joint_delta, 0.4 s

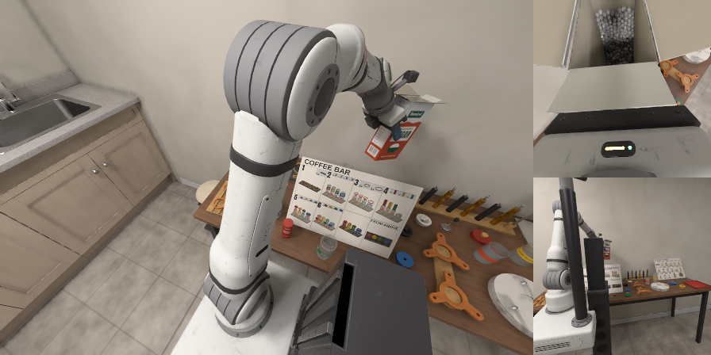R joints 106 12 98 -34 41 49, -187 -554 416, -50 -40 -77, -69 72 7, 51. Torso joints 476. Base. Head -66 47. Camera -44 77 757, 28 -62 -73, -91 -41 0

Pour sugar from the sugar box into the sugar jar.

R449594387384625743495 E500500
